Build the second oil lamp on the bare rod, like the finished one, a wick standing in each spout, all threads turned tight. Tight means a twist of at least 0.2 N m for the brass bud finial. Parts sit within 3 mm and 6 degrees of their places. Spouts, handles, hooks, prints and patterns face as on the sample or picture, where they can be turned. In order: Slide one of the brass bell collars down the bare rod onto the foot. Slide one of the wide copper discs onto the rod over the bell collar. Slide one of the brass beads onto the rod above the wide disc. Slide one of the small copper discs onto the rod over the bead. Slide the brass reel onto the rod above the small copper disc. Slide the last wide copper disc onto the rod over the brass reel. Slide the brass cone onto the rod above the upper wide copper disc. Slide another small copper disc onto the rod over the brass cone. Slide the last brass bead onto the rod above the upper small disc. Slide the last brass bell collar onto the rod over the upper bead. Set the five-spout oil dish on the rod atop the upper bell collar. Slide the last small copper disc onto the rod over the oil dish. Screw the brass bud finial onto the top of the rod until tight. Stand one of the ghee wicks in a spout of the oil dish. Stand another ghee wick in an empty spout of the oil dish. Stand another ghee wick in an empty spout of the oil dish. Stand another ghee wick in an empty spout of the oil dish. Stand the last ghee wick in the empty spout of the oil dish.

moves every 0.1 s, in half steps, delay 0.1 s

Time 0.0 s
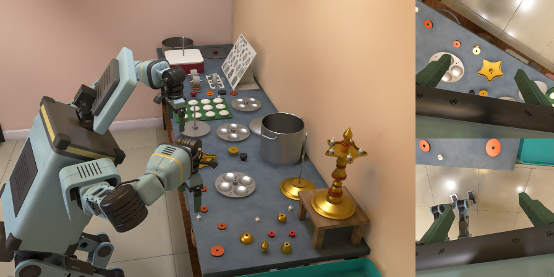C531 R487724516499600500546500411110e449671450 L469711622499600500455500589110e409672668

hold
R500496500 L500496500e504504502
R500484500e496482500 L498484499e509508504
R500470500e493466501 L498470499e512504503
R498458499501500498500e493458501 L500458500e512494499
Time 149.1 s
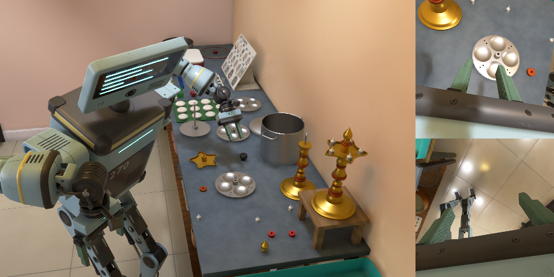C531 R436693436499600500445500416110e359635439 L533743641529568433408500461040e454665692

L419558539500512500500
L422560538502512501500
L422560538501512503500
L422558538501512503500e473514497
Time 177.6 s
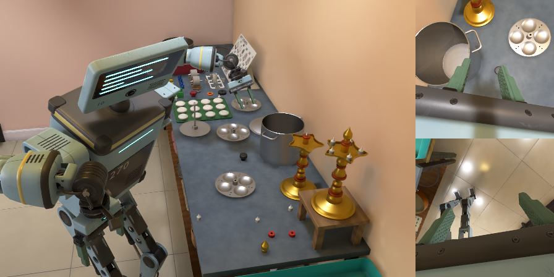C531 R436693436499600500445500416110e359635439 L549713667535579450407524474048e453664691

L468482473485522515500e512516503
L469484475485520513500e513514501
L471482481486518511500e508514501
L474482484489518510500e510512502
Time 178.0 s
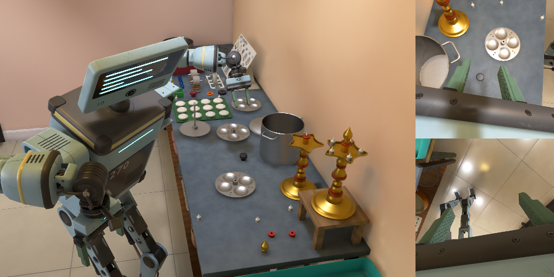C531 R436693436499600500445500416110e359635439 L542709661516576437401510487048e456667692

L477482488490516509500e508510501
L481484489492514508500e508510501
L483486490493512506500
L485488494494510504500
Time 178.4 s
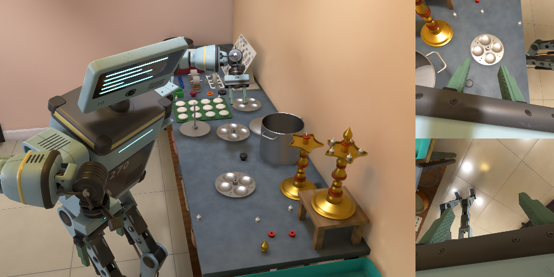C531 R436693436499600500445500416110e359634439 L536705658502571429400503500048e458670692

L488492497496508505500
L492494499497506503500
L496496498
hold
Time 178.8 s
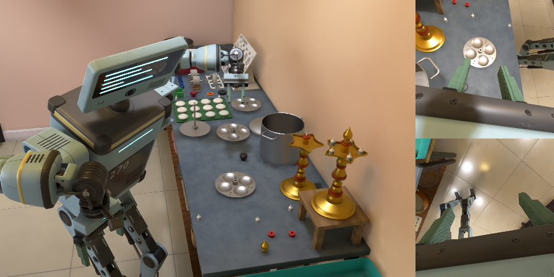C531 R436693436499600500445500416110e359634439 L534703657496568427400500505048e459670692

L498500499
hold
hold
L511510481503494503500
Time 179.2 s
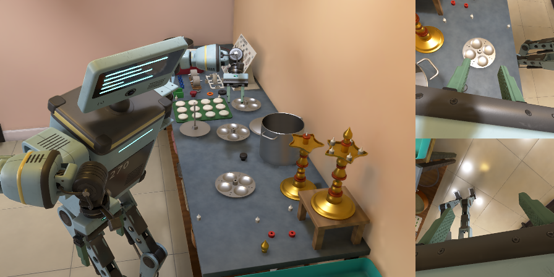C531 R436693436499600500445500416110e359634439 L533703657496568427400500505048e458670692

L521522457506486507500
L533532436507476510500e516498498
L539538421510470511500
L543542414512468512500
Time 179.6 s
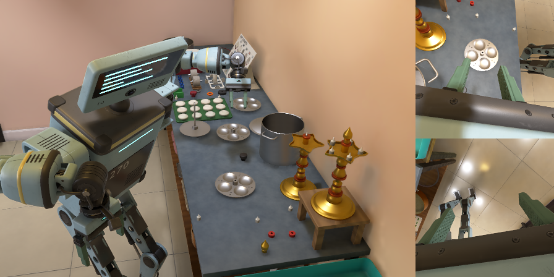C531 R436693436499600500445500416110e359635439 L539708646501572430400494492048e462668692

L543542412511466514500
L543542412510466513500
L542544411510468511500
L542544411512468512500e574500482
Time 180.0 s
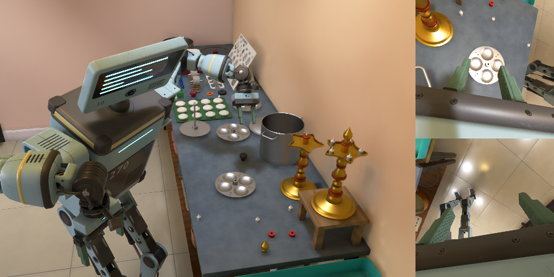C531 R436693436499600500445500416110e359635439 L548718627510578438407486467048e474665690

L543544412511466514500
L542544411510466513500
L535544411511466514500
L529542410511466514500
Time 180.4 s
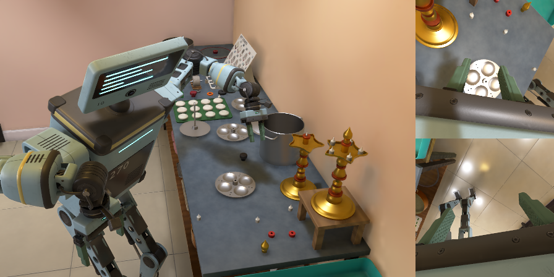C531 R436693436499600500445500416110e359635439 L557728607515585449420481444048e493669683

L524544408511466514500
L520544406512466512500
L515544406512466512500
L509544406511466514500
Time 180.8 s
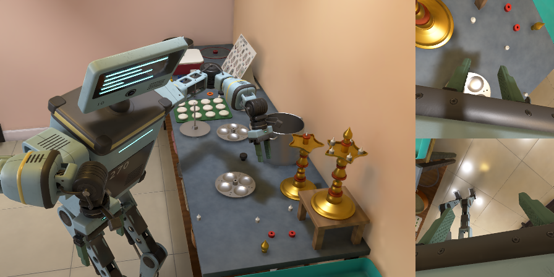C531 R436693436499600500445500416110e359635439 L562738586518591461438480424048e512686670

L503542405511466514500e571566409
L497542404512466512500e563556403
L492540405510468511500e554550397
L488542405510468513500
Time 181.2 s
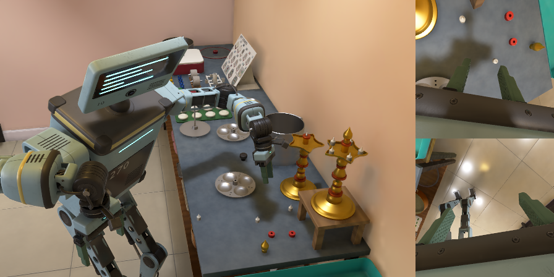C531 R436693436499600500445500416110e359635439 L562747566516595474462482409048e527699649

L485542406512468512500
L485542406512468512500
L488542405510468513500
L488540405510468513500
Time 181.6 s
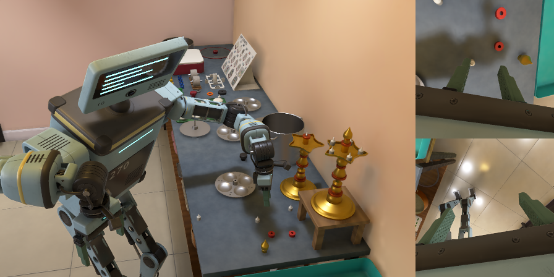C531 R436693436499600500445500416110e359635440 L559757544511598486487488402048e533708623

L485540406510470511500
L484538408510470511500
L486536413510472511500
L491528432508478508500
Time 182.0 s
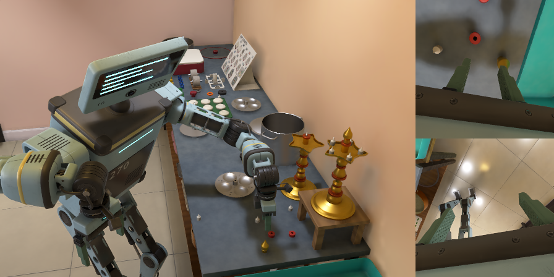C531 R436693436499600500445500416110e359635440 L556764526505600495508495400048e532712603

L492518455505486504500
L496510479501492503500
hold
L502500501500500500500
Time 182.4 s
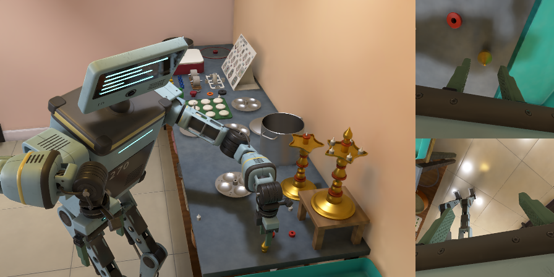C531 R436693436499600500445500416110e359635439 L554769515500600500521500402048e529713588

hold
hold
L500522500
L498544499
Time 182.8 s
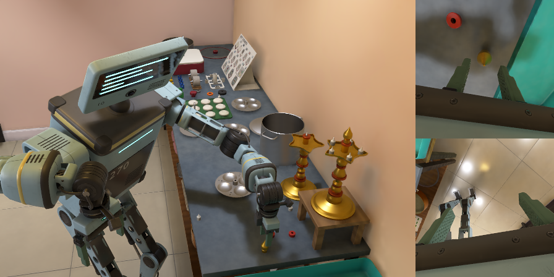C531 R436693436499600500445500416110e359635439 L554769515500600500521500402048e529713588

L497554501
L498550499
L498540499
L500526500
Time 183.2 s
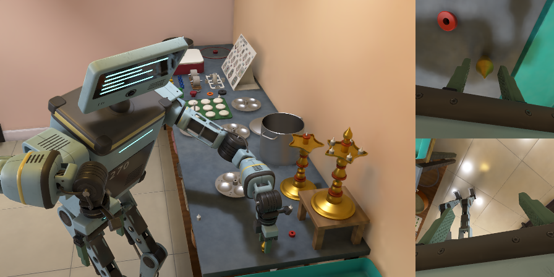C531 R436693436499600500445500416110e359635439 L554780515500600500521500402048e527717587

L500512500
L500504500
hold
L500500500500500500460
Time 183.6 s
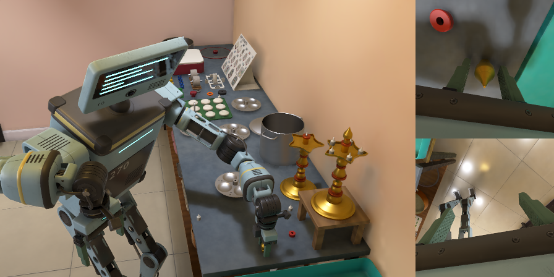C531 R436693436499600500445500416110e359635439 L554783515500600500521500402048e526718586

L500500500500500500460
L500500500500500500460
L500500500500500500471
L500496500
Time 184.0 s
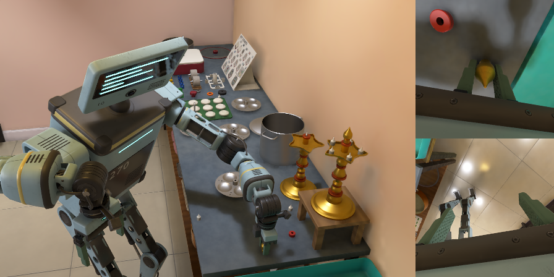C531 R436693436499600500445500416110e359635439 L554783515500600500521500402028e526718586

L500476500
L501450503
L505426518
L508412536500498500500
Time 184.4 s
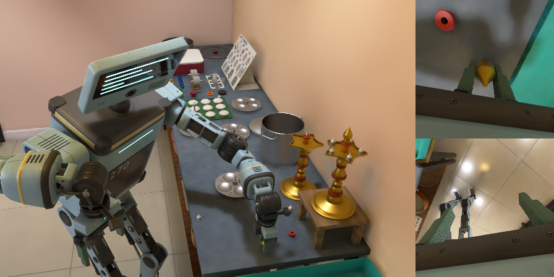C531 R436693436499600500445500416110e359635439 L554778515500600500521500402028e528716588

L512410556
L516416568499498502500
L517420571499496502500
L517420571502496501500
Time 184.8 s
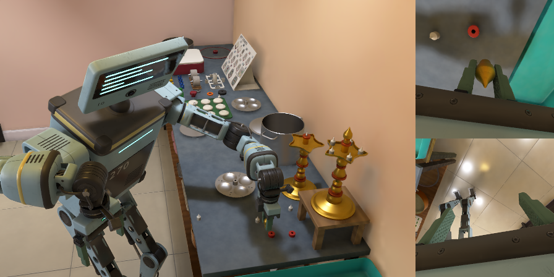C531 R436693436499600500445500416110e359635439 L557757529500600499522499402028e534708604

L518422574502496501500
L521422575
L528424576500496500500e509446563
L532428576502494501500e507438562
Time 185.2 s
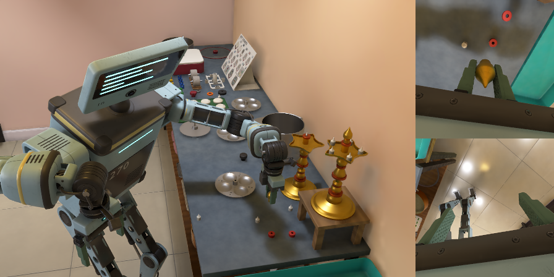C531 R436693436499600500445500416110e359635439 L562740545500600500524500403028e536699618

L536432577499494502500e502440560
L538438576499494502500e498452554
L545438577500492500500
L548444580502492501500e493464541
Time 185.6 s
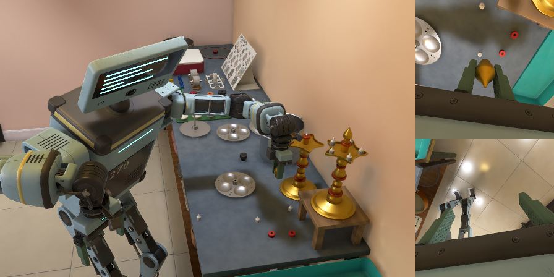C531 R436693436499600500445500416110e359635439 L570725562500600499529500404028e536688630

L555444579501492498500e493456536
L557450578500490500500e491466529
L557456578500490500500e493476521
L560454577501490498500
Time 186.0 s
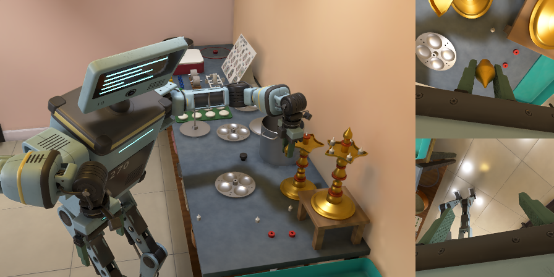C531 R436693436499600500445500416110e359635439 L582714579499600499536500407028e535681636

L559456579503490499500e498468505
L558456576500490500500e497462501
L552460569500492500500
L543468556501492498500
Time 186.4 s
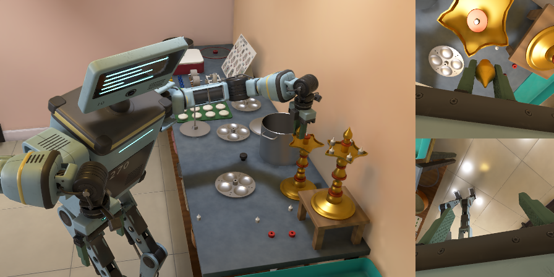C531 R436693436499600500445500416110e359635439 L594705594499600499542500409028e534675637

L528488536
L513504515503498499500
L505508504
hold
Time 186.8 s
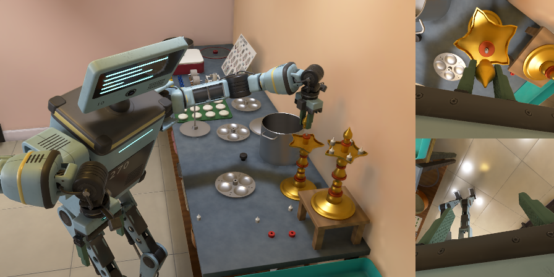C531 R436693436499600500445500416110e359635439 L600702603500600500545500411028e535672635

L500500500
hold
L500502500
L509508504
L516516507
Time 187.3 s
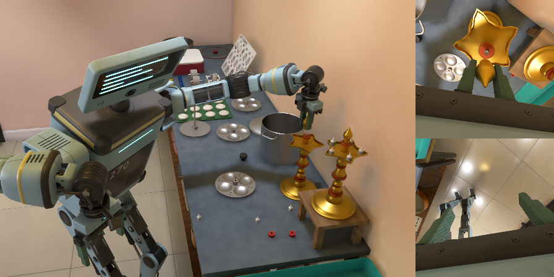C531 R436693436499600500445500416110e359635439 L600703603500600500545500411028e535673635

L513520506
L507520503
L501518503
L500516500
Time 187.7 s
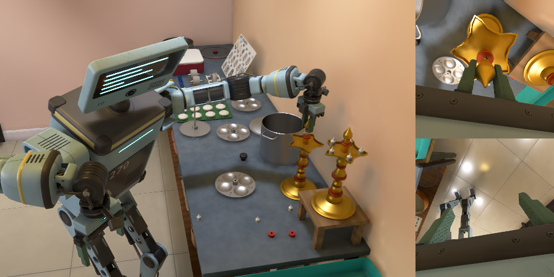C531 R436693436499600500445500416110e359635439 L603707604500600500545500411028e535674634

L500514500
L500514500
L500508500
hold
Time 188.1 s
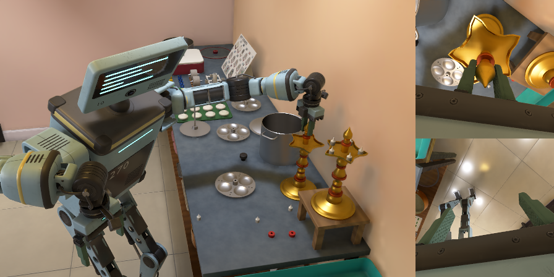C531 R436693436499600500445500416110e359635439 L603711604500600500545500411028e535676635

hold
hold
L502500501500500500504
L502502501500504500500
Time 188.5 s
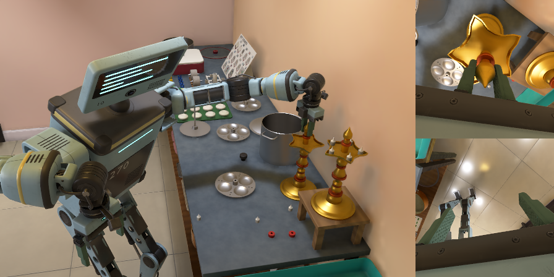C531 R436693436499600500445500416110e359635439 L603711604500600500545500411029e535676635

L502502501500522500500
L502502501500544500500
L502502501500570500500
L502502501500592500500
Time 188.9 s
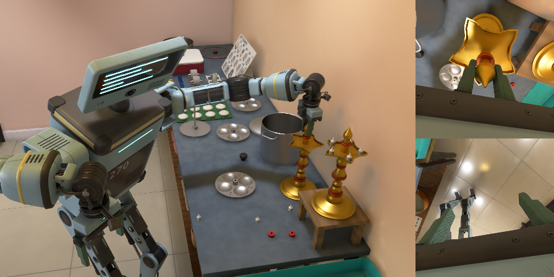C531 R436693436499600500445500416110e359635439 L603711604500600500515500401029e535676635

L503502499500600500500
L503502499500602500500
L503502499502602501500
L501502498502602501500
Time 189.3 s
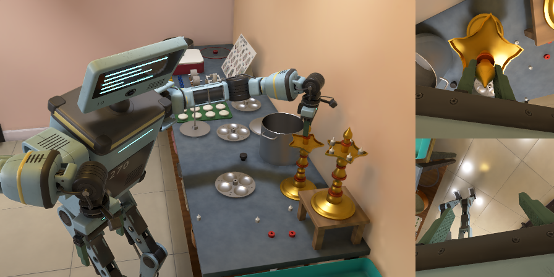C531 R436693436499600500445500416110e359635439 L603711605500600500443500418029e535675635

L502502496502602501500
L502502496502604501500
L500502496500604500500
L500502496500604500500
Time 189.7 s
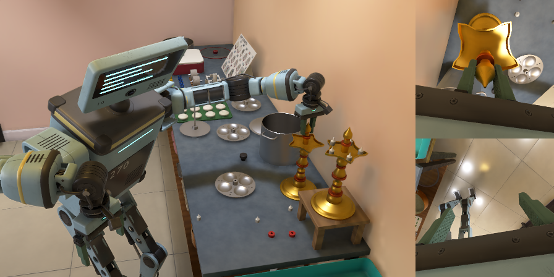C531 R436693436499600500445500416110e359635439 L603711605500600500402500481029e535675635

L498502495502604501500
L498502495502602501500
L498502495502602501500
L495502496502604501500
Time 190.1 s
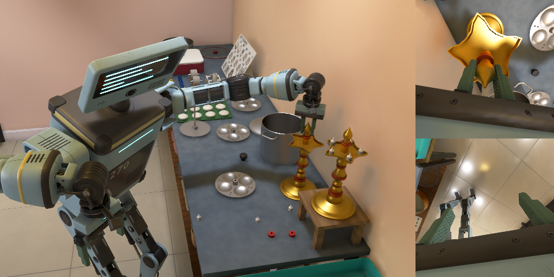C531 R436693436499600500445500416110e359635439 L604711605500600500416500555029e535675635

L495502496502604501500
L495502496501604503500
L495502498501602503500
L495502498502598501500
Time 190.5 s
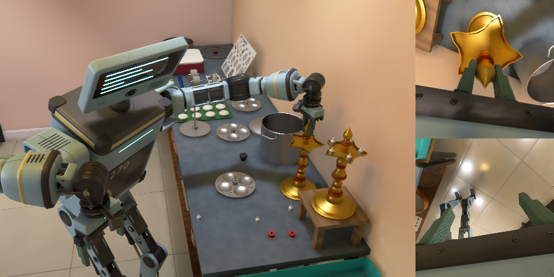C531 R436693436499600500445500416110e359635439 L604711604501600499478501598029e535675635

L495500498504582502500
L494500499504560502500
L494500499504532502500
L494500499504512502500
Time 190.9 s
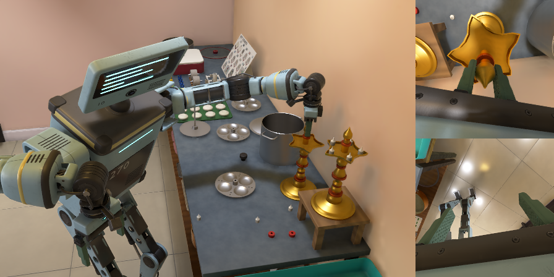C531 R436693436499600500445500416110e359635439 L604711604501600499523501597029e535675635

hold
hold
L498498499500500500500
hold
hold
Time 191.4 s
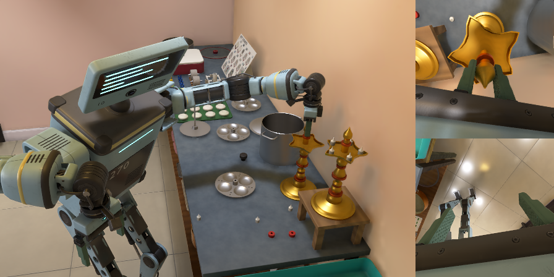C531 R436693436499600500445500416110e359635439 L604711604501600499524501597029e535675635

hold
L500498500
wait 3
L500498500500496500510
L497500501504478502500
L494502499504454502500
L496504500500424500500
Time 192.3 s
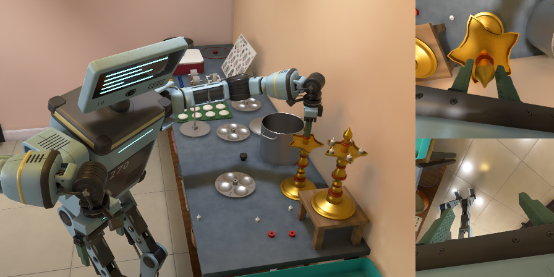C531 R436693436499600500445500416110e359635439 L603711604500600500512500599039e535675635

L499502502498402499500
L500500500500394500500
L500500500500394500500
L500500500498392499500
